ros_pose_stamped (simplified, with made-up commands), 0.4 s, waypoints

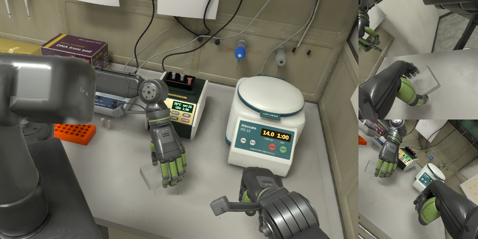R 430 -16 146, 14 24 -96, 54 80 28, 0, tips 21 44 81, 18 48 125, 6 44 74, -10 40 66, -23 39 60. L 345 205 57, 1 1 -100, 8 100 1, 66, tips 16 -7 124, 21 -88 125, 4 -88 125, -13 -87 121, -27 -86 109. Camera 50 -281 685, 45 65 -61, 86 -51 9
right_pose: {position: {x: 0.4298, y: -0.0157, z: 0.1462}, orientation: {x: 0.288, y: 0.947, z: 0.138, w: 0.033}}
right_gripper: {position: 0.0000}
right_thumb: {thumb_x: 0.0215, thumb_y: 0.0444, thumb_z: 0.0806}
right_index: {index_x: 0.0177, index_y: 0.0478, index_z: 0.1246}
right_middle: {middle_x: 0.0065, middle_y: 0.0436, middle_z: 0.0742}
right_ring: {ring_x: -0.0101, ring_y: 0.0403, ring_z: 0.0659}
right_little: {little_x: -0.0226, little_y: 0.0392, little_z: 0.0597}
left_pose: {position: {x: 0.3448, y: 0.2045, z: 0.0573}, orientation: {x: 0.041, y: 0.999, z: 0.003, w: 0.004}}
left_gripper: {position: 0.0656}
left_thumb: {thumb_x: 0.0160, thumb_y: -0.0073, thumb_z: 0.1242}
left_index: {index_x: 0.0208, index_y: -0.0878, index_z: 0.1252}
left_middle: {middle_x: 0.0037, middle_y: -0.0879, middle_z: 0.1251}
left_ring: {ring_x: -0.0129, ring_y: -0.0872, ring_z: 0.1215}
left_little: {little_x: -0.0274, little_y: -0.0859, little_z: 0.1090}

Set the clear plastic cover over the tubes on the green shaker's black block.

right_pose: {position: {x: 0.4295, y: -0.0153, z: 0.1464}, orientation: {x: 0.288, y: 0.947, z: 0.137, w: 0.034}}
right_thumb: {thumb_x: 0.0214, thumb_y: 0.0446, thumb_z: 0.0806}
right_index: {index_x: 0.0173, index_y: 0.0471, index_z: 0.1241}
right_middle: {middle_x: 0.0063, middle_y: 0.0432, middle_z: 0.0743}
right_ring: {ring_x: -0.0102, ring_y: 0.0403, ring_z: 0.0665}
right_little: {little_x: -0.0226, little_y: 0.0392, little_z: 0.0596}
left_pose: {position: {x: 0.3809, y: 0.2508, z: 0.1070}, orientation: {x: -0.201, y: 0.980, z: 0.004, w: 0.003}}
left_gripper: {position: 0.0509}
left_thumb: {thumb_x: 0.0142, thumb_y: -0.0214, thumb_z: 0.1241}
left_index: {index_x: 0.0208, index_y: -0.0804, index_z: 0.1253}
left_middle: {middle_x: 0.0038, middle_y: -0.0847, middle_z: 0.1250}
left_ring: {ring_x: -0.0127, ring_y: -0.0848, ring_z: 0.1214}
left_little: {little_x: -0.0270, little_y: -0.0850, little_z: 0.1092}
